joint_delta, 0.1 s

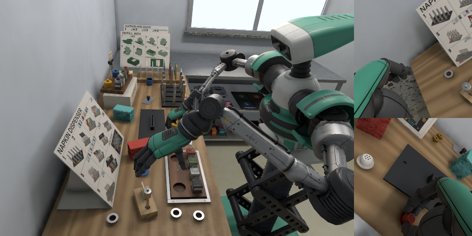R joints 76 73 -96 122 33 -54 71, 466 -247 21, 0 0 -100, 100 -1 0, 16, tips 15 29 125, 24 58 126, 6 62 126, -10 40 66, -21 39 59. L joints 88 67 -58 101 71 -82 31, 558 321 303, 0 -1 -100, -100 0 0, 96, tips 15 12 123, 21 -106 124, 4 -106 125, -13 -107 122, -28 -104 102. Torso joints 237. Base. Camera 587 791 751, -11 -84 -53, -99 8 7

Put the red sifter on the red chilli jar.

R500500500499500500500484t501512497i499497499m499495497r500500498l500500498 B500500500
